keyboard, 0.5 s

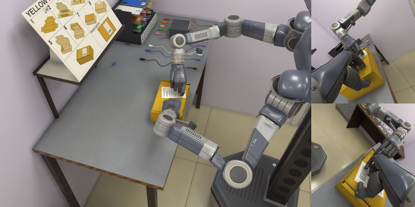R 105 940 974, 0 100 -5, 3 -5 -100, 27, tips 18 17 106, 16 75 107, 6 44 75, -10 41 66, -22 39 59. L 75 935 825, 10 91 41, -21 42 -88, 39, tips 15 -19 125, 21 -72 125, 4 -73 126, -12 -73 121, -28 -75 109. Base. Camera 1005, -1 73 69, 100 2 0

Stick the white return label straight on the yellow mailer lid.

R> a2 s6 k1 x1 thumb 0 2 -1 L> d1 f1 w3 x14 thumb 0 -3 -1
